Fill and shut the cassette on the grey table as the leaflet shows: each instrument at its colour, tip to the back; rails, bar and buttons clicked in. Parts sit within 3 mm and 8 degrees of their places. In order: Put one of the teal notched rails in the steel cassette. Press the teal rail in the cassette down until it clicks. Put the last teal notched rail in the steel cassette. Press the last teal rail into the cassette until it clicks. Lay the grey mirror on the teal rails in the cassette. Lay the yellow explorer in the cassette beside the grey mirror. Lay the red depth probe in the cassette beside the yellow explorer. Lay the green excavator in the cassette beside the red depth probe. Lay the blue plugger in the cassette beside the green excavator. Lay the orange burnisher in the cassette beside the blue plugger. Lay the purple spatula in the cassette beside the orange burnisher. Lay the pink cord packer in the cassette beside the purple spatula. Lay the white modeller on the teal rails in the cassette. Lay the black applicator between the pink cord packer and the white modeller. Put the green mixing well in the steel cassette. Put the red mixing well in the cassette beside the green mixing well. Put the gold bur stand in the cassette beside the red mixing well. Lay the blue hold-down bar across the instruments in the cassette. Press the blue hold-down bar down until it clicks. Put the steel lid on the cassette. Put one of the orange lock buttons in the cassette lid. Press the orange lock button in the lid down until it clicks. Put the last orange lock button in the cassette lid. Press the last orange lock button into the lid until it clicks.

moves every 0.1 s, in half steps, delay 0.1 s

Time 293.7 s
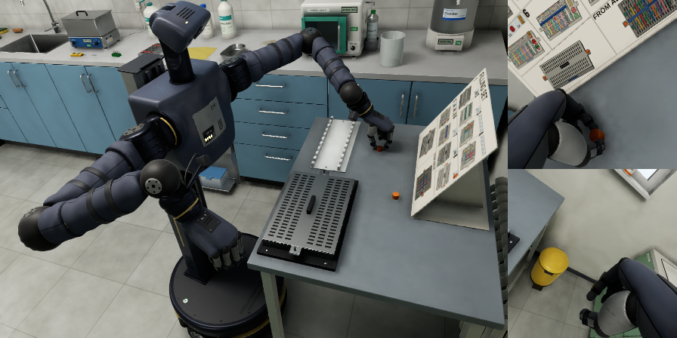C538 R468653378500600500585500448005t515533624i516561625m506544574r490540566l479539559e371633393 L585700523500600500405500530004t515467625i515439626m506456568r491460560l479460554e538630605

L500456500
L498446500
L489448492m500500499r500499499
L474458484
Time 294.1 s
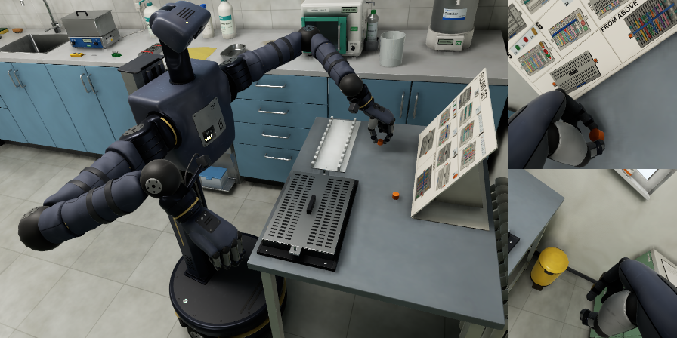C538 R468653378500600500585500448005t515533624i516561625m506544574r490540566l479539559e371633393 L585690523500600500405500530004t515467625i515439626m506456565r490459558l479459553e537628607

L452466469502502500500e506478489
L432474456502504500500
L419482448500504500500
L413488447500504500500
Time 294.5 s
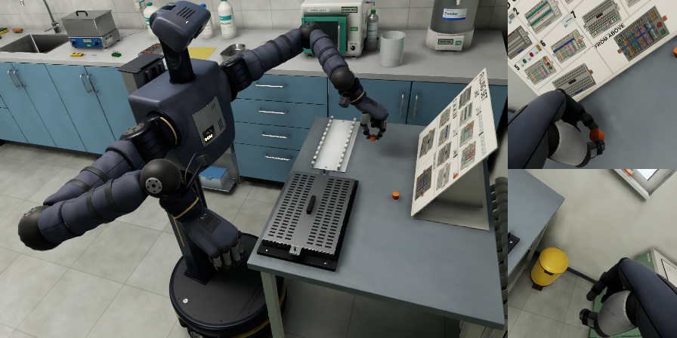C538 R468653378500600500585500448005t515533624i516561625m506544574r490540566l479539559e371633393 L575683516500600500405500532004t515467625i515439626m506456565r490458558l479459552e538624604

L413492447
L413496445500504500500e524476435
L413500443
L415502445500504502500
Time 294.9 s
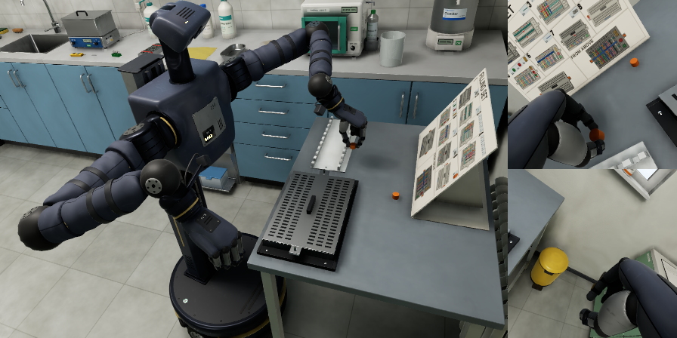C538 R468653378500600500585500447005t515533624i516561625m506544574r490540566l479539559e371633393 L554681503501600500406501535004t515467625i515439626m506456565r490458558l479459552e544619589

L420506450
L429508457500502500500
L444512466500502500500e510490433
L459514474500502502500
